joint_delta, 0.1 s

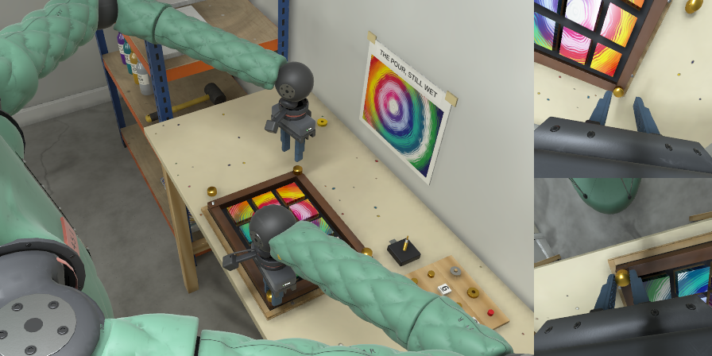R joints 78 34 -110 128 -116 76 -75, 491 -32 50, 0 0 -100, 10 99 0, 24. L joints 77 53 -94 107 78 -79 -117, 733 266 110, 0 0 -100, -13 99 0, 39. Torso joints 780. Base. Camera 144 -590 1029, 37 61 -70, 85 -52 -1

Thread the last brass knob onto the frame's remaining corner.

R461508540499489532770476 L485518514525490494761500 T501 B500500500
